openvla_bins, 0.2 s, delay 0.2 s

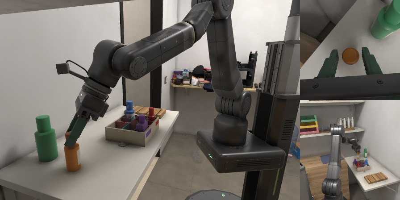R -196 92 431, -47 88 0, -41 -22 88, 43. Camera 284, 0 -97 -25

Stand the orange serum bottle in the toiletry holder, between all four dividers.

128 128 128 128 128 128 7
